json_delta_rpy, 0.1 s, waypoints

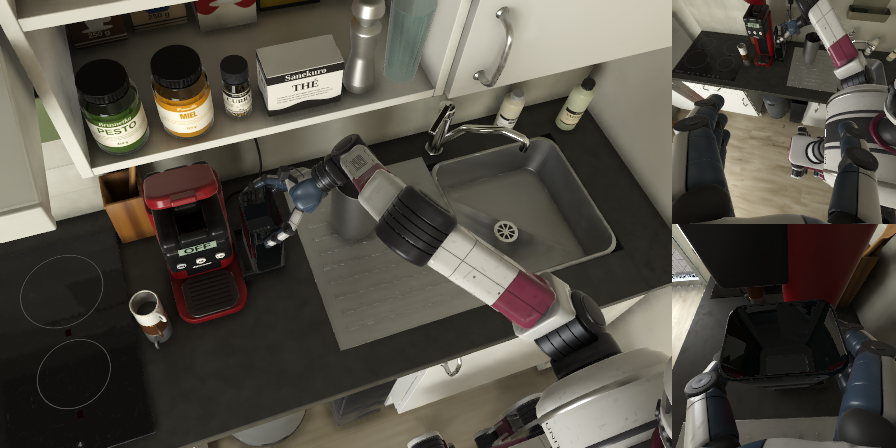R 473 -685 209, 82 0 -58, 0 -100 0, 101, tips 0 -59 147, 23 57 147, 0 59 148, -23 57 147. L 299 74 608, 15 -75 -64, -99 -14 -7, 126, tips 0 76 145, 23 -74 147, 0 -74 147, -23 -74 147. Camera 609 -45 1322, -21 -45 -87, -94 33 6

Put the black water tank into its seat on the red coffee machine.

{"right": {"position": {"x": 4.4, "y": -25.6, "z": -6.8}, "rotation": {"roll": -0.3, "pitch": -0.3, "yaw": -0.8}, "grip": 0.68, "thumb": {"thumb_x": 0.0, "thumb_y": 22.2, "thumb_z": 2.1}, "index": {"index_x": 0.0, "index_y": -19.9, "index_z": 0.2}, "middle": {"middle_x": 0.0, "middle_y": -5.8, "middle_z": 1.2}, "ring": {"ring_x": 0.0, "ring_y": -20.0, "ring_z": 0.8}}, "left": {"position": {"x": -0.5, "y": 0.9, "z": -0.2}}}
